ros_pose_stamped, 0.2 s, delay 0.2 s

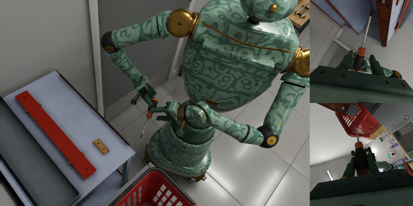R 245 -248 927, 78 52 33, -8 61 -79, 33. L 289 -218 945, -2 -80 -60, 7 -60 80, 50. Base. Camera 870 -167 1838, -58 -7 -81, -31 94 14
right_pose: {position: {x: 0.2450, y: -0.2482, z: 0.9268}, orientation: {x: -0.410, y: 0.407, z: -0.162, w: 0.800}}
right_gripper: {position: 0.0327}
left_pose: {position: {x: 0.2893, y: -0.2182, z: 0.9453}, orientation: {x: 0.894, y: 0.027, z: -0.027, w: 0.446}}
left_gripper: {position: 0.0500}
base: {forward: 0.0000, left: 0.0000, turn_left: 0.000}

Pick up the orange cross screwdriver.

right_pose: {position: {x: 0.2448, y: -0.2481, z: 0.9268}, orientation: {x: -0.410, y: 0.407, z: -0.162, w: 0.800}}
right_gripper: {position: 0.0000}
left_pose: {position: {x: 0.2906, y: -0.2481, z: 0.9206}, orientation: {x: 0.894, y: 0.029, z: -0.021, w: 0.446}}
